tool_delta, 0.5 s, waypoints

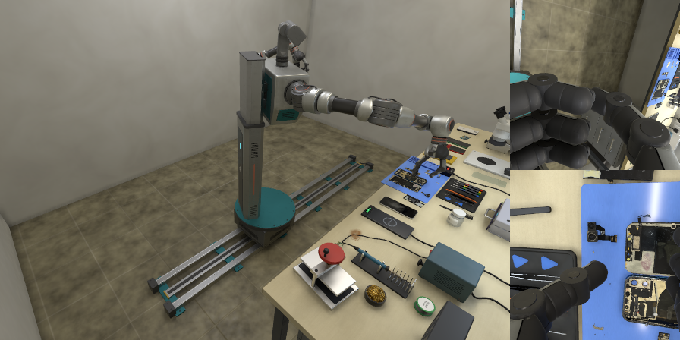R 834 727 1067, -3 94 -33, -73 21 65, 51, tips 0 1 139, 23 69 147, 0 69 147, -23 69 147. L 363 510 1993, 51 77 -39, 61 -64 -46, 0, tips 0 1 145, 23 -11 108, 0 -11 108, -23 -11 108. Base. Camera 827, 1 56 83, 100 -2 0

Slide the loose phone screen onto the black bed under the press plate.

R501455566500500502499t500500499i500500500m500499500r500500500 L500500500t500500500i500500500m500500500r500500500 B500500500
